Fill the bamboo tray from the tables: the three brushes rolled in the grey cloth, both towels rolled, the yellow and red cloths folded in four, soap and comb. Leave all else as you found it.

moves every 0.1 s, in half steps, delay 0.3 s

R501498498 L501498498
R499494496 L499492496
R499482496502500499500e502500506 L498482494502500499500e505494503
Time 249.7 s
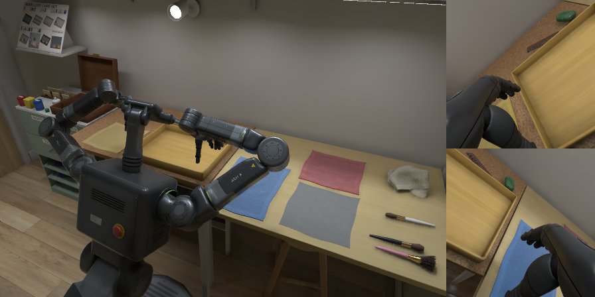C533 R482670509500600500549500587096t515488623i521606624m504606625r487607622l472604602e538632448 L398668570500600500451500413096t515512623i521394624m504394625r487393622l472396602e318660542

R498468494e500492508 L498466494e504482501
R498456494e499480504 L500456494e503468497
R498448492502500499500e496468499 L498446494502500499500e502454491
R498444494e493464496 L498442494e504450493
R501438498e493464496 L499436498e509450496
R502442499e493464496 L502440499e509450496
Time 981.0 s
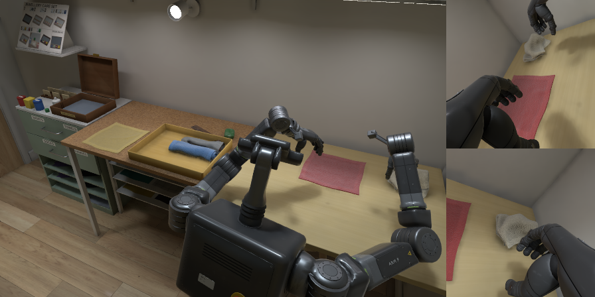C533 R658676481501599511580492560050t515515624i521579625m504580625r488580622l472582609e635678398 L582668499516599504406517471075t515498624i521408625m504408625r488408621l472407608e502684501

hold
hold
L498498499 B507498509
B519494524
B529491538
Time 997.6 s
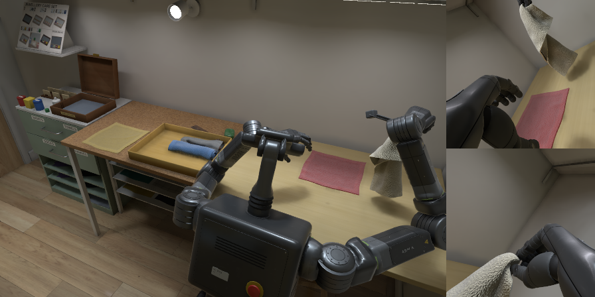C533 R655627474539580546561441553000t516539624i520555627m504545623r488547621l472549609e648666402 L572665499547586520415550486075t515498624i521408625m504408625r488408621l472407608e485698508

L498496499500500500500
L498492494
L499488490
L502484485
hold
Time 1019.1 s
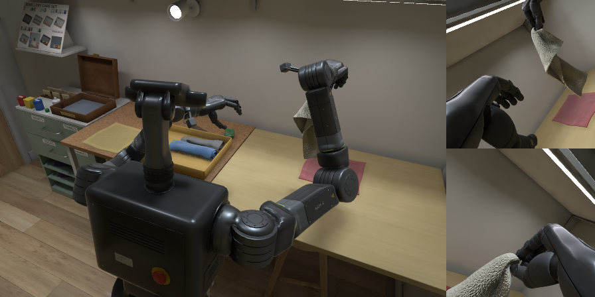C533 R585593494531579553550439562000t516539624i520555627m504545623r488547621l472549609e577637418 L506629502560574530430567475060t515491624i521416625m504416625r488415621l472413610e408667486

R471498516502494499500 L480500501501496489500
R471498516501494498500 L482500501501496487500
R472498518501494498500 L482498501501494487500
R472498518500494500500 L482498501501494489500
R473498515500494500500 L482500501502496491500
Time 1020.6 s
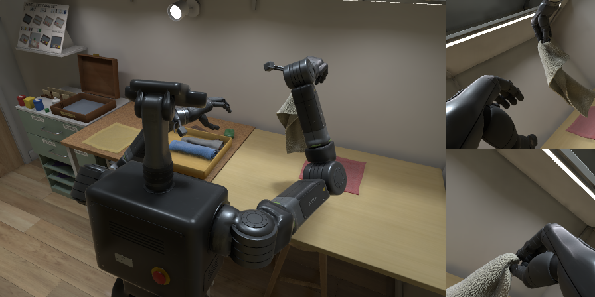C533 R573593503527578556543438566000t516539624i520555627m504545623r488547621l472549609e571637424 L499629503570562536445579472060t515491624i521416625m504416625r488415621l472413610e400677478

R499496498
R499496498
hold
hold
hold
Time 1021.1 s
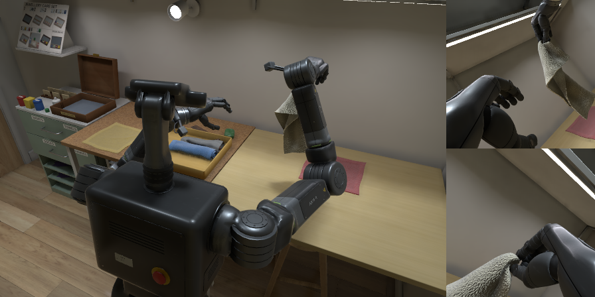C533 R573593503527578556543438566000t516539624i520555627m504545623r488547621l472549609e571637424 L499629503570562536445579472060t515491624i521416625m504416625r488415621l472413610e400677478

hold
hold
hold
hold
hold
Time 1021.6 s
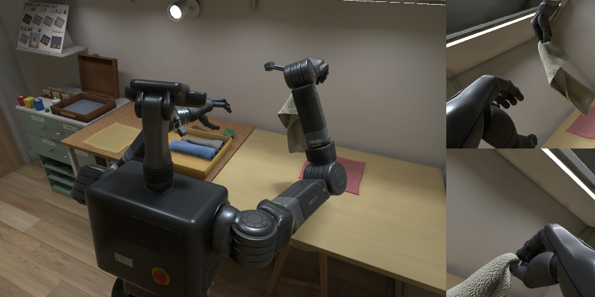C533 R573593503527578556543438566000t516539624i520555627m504545623r488547621l472549609e571637424 L499629503570562536445579472060t515491624i521416625m504416625r488415621l472413610e400677478

hold
hold
hold
hold
hold
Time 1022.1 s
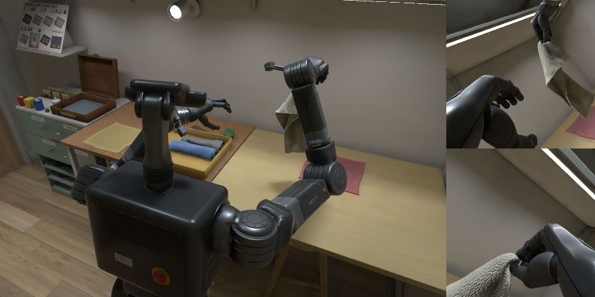C533 R573593503527578556543438566000t516539624i520555627m504545623r488547621l472549609e571637424 L499629503570562536445579472060t515491624i521416625m504416625r488415621l472413610e400677478

hold
hold
hold
hold
hold
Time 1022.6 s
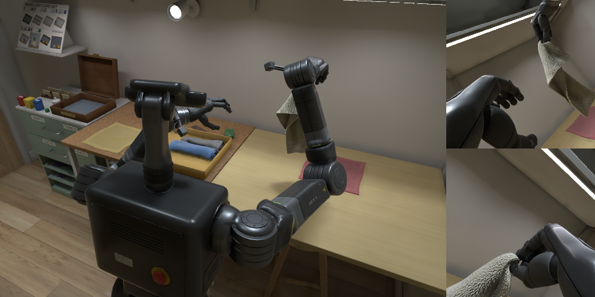C533 R573593503527578556543438566000t516539624i520555627m504545623r488547621l472549609e571637424 L499629503570562536445579472060t515491624i521416625m504416625r488415621l472413610e400677478

hold
hold
hold
hold
hold
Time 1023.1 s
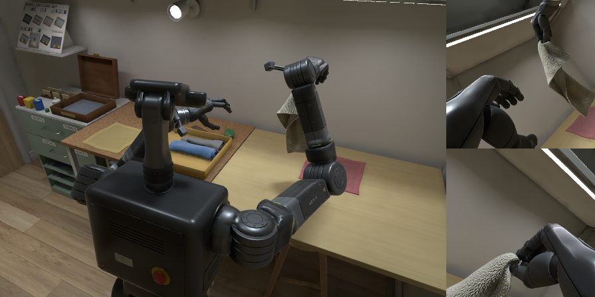C533 R573593503527578556543438566000t516539624i520555627m504545623r488547621l472549609e571637424 L499629503570562536445579472060t515491624i521416625m504416625r488415621l472413610e400677478

hold
hold
hold
hold
hold
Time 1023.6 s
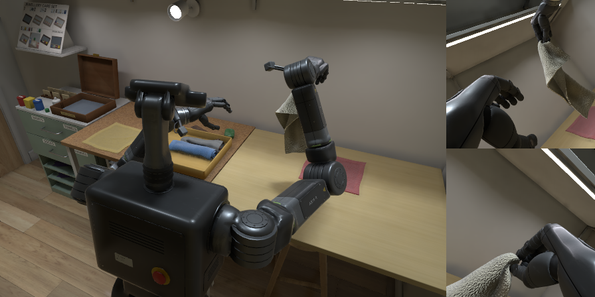C533 R573593503527578556543438566000t516539624i520555627m504545623r488547621l472549609e571637424 L499629503570562536445579472060t515491624i521416625m504416625r488415621l472413610e400677478

hold
hold
hold
hold
hold
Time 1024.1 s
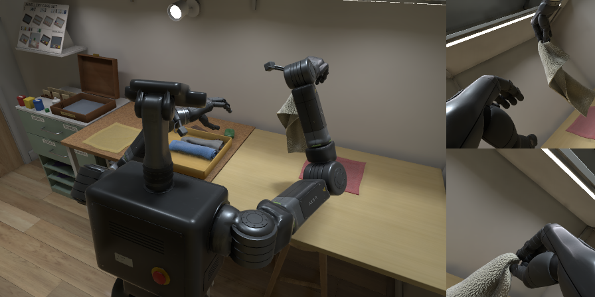C533 R573593503527578556543438566000t516539624i520555627m504545623r488547621l472549609e571637424 L499629503570562536445579472060t515491624i521416625m504416625r488415621l472413610e400677478

hold
hold
hold
hold
hold
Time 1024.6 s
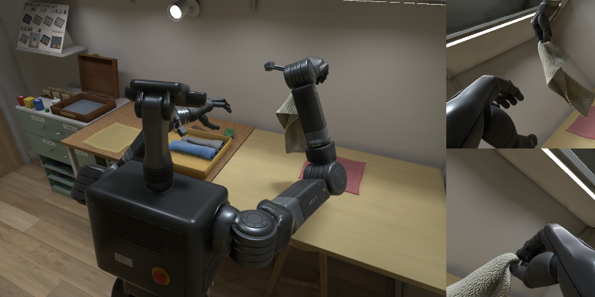C533 R573593503527578556543438566000t516539624i520555627m504545623r488547621l472549609e571637424 L499629503570562536445579472060t515491624i521416625m504416625r488415621l472413610e400677478

hold
hold
hold
hold
R499486498 L512502507489504499500
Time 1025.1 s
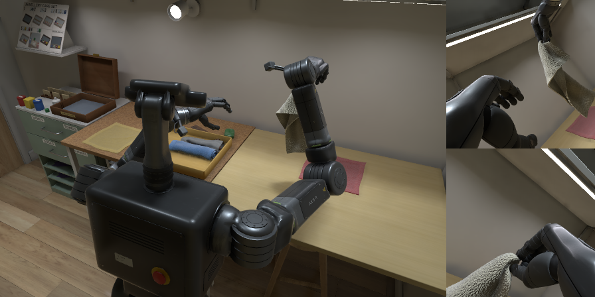C533 R573593503527578556543438566000t516539624i520555627m504545623r488547621l472549609e571637424 L499629503570562536445579472060t515491624i521416625m504416625r488415621l472413610e400677478

R499476498 L523506517481506499500
R499468498 L531508523477508500500
R499470498 L533508523477508500500
R497468497 L533508523477508498500
R497470497 L531510523475508498500
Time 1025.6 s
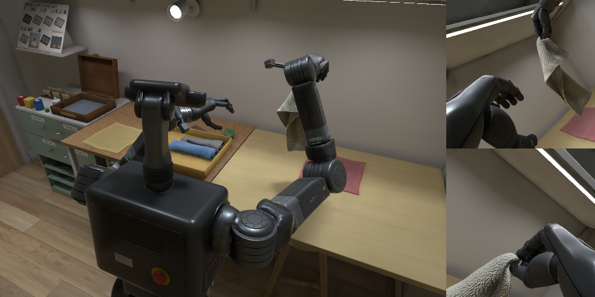C533 R573591503527578556543438566000t516539624i520555627m504545623r488547621l472549609e571635424 L502630505571564529444577467060t515491624i521416625m504416625r488415621l472413610e402677479

R497468497 L531510523477508498500
R499468496 L531510525477508500500
R499468496 L531510523477508500500
R499470498 L531508523477508500500
R499470498 L531510523475508498500
